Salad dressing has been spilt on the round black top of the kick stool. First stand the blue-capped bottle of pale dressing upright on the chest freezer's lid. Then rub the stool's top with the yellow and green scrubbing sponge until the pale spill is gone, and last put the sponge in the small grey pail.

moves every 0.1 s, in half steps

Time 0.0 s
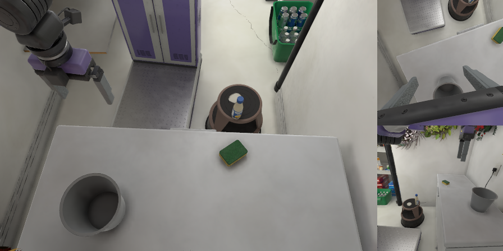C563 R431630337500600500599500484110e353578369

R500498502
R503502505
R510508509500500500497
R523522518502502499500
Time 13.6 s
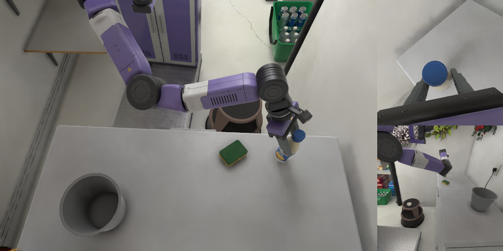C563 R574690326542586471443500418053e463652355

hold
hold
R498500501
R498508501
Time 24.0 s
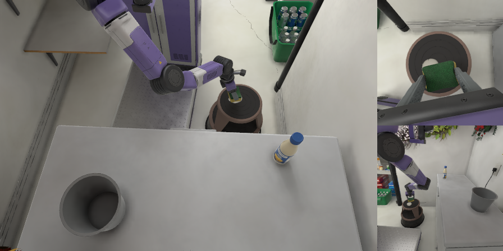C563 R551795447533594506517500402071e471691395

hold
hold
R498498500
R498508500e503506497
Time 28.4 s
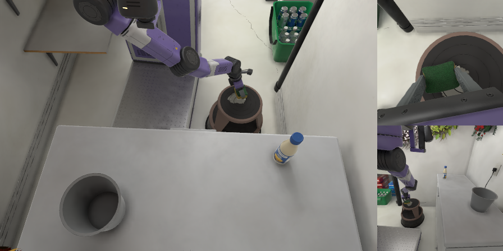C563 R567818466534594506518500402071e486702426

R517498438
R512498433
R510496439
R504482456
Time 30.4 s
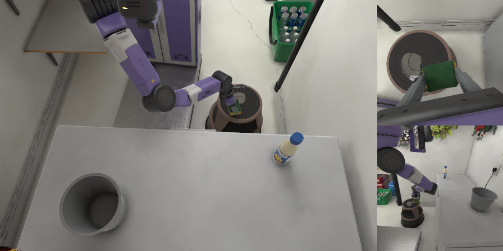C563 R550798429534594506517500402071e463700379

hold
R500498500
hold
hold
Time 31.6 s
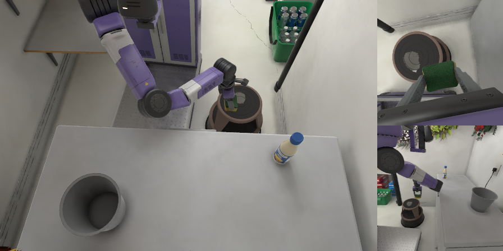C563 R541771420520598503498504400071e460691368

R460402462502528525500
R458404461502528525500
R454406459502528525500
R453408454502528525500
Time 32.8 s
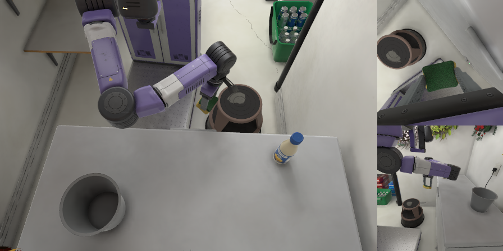C563 R509717386490599504444498417071e443654343

R440436431494530501500
R438440430494530501500
R439444428492532498500
R437446428492534498500e414434492
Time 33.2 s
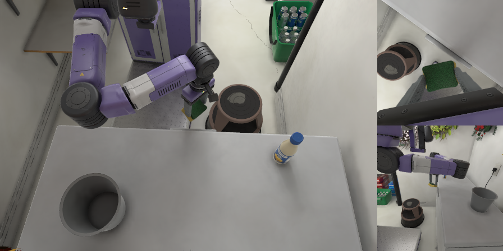C563 R496704370492600501426495433071e424643338

R437450426492536498500e413428496
R436454423492536498500
R434458423492536498500
R434458423490536498500
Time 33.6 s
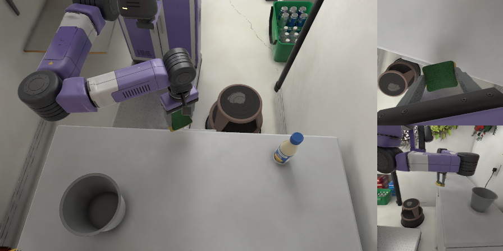C563 R481695353494600497411493456071e404631339

R434462423490536498500
R434462423492536498500
R434460423492536500500
R434462421492538500500
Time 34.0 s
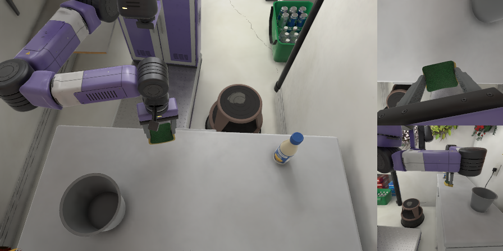C563 R467687336494600493402492482071e388625344

R434462421490536498500e443486524
R434462423490536498500
R434460423490536498500
R432460421492534498500e461460526
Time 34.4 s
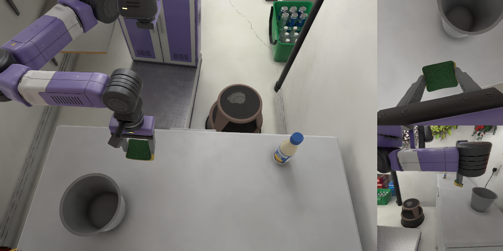C563 R452679319493599489401494510071e377621349

R432462421492532498500e467448527
R432460422492530498500
R434460423492530498500
R434462423492528498500
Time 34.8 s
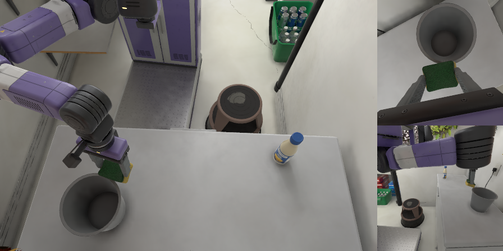C563 R437671301492599486406497533071e370613354

R432470421492526500500
R432482422492524500500
R440498431494520499500
R452510444496516499500
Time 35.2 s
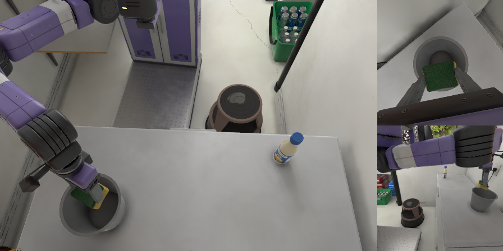C563 R425668287490598483412499548071e369612355

R468514462
R480510479496504501500
R492504492
hold
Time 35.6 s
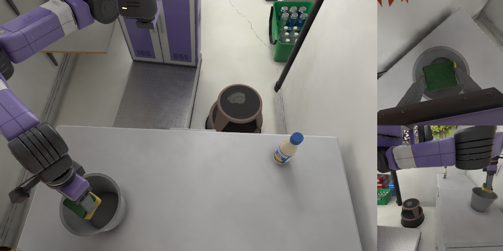C563 R419671281489598482414500552071e369614355

R502498500500500500500
hold
hold
R500508502
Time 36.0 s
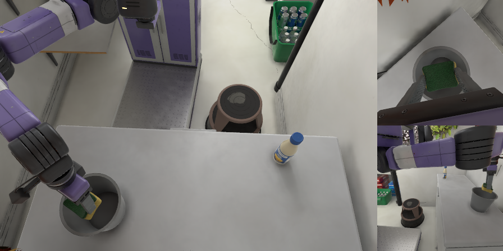C563 R420671280489598482414500552071e369614355

R500520502
R498542500
R499562498
R499576498
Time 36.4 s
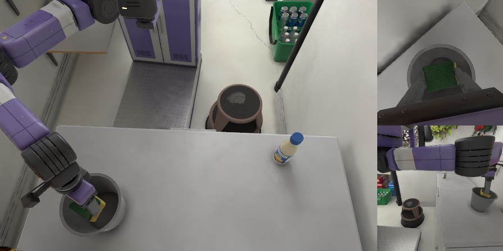C563 R419680280489598482414500552071e368619354

R499582498
R499578498
R499568498
R499556498
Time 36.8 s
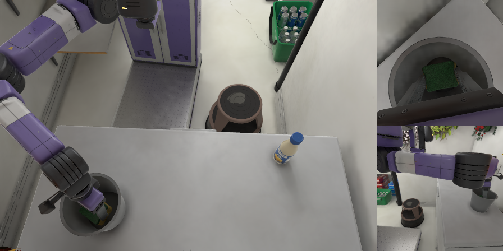C563 R419699279489598482414500552071e368628353

R499544498
R500532500
R498522500500500500523
R498512500
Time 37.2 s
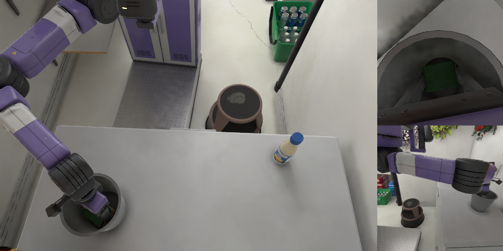C563 R418707279489598483414500552085e368633353

hold
R501496502
hold
hold
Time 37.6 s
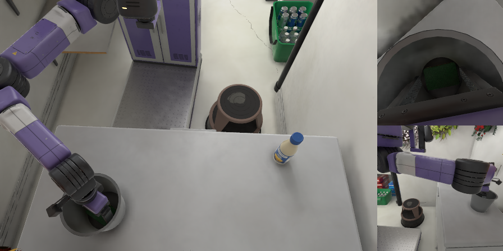C563 R419707279489598482414500552094e368633353

hold
R500486502
R500474502
R501458502
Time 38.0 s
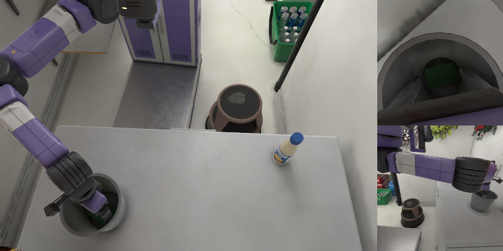C563 R419704279489598482414500552094e368632353

R503444505e497478503
R503428507
R503420507
R503410507
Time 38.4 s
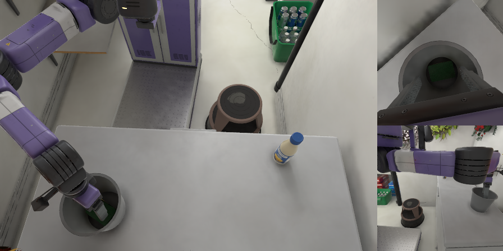C563 R419688280489598482414500552094e368625354

R504406507
R503410507
R503424505
R503446503
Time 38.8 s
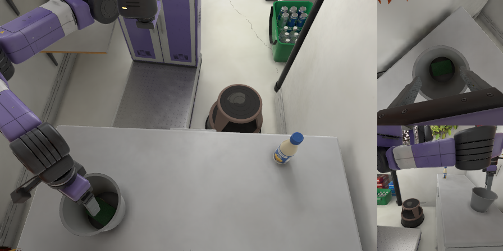C563 R420670281489598482414500552094e369614355

R501468502
R501484502
hold
R500496502
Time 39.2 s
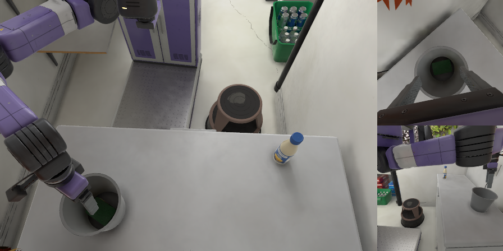C563 R420668281489598482414500552094e370612355

hold
hold
hold
hold
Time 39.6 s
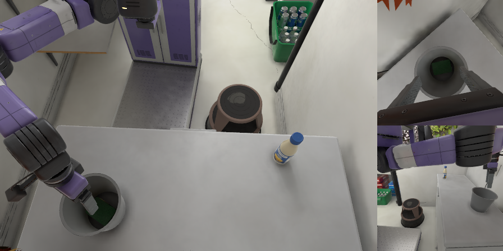C563 R420667281489598482414500552094e370612355

hold
hold
hold
hold
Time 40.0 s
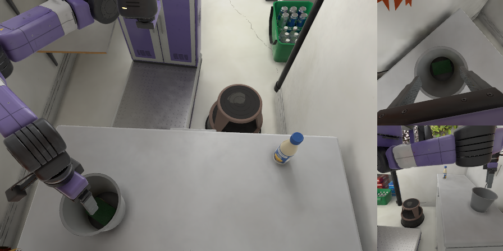C563 R420668281489598482414500552094e370612355

hold
hold
hold
hold
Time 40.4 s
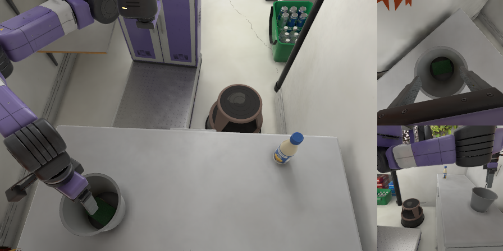C563 R420668281489598482414500552094e370612355

hold
hold
hold
hold
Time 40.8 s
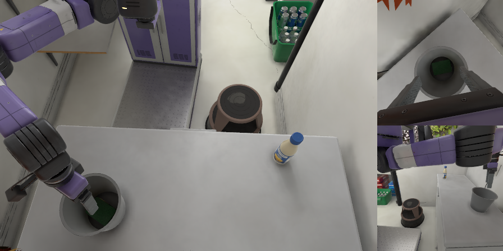C563 R420668281489598482414500552094e370612355

done
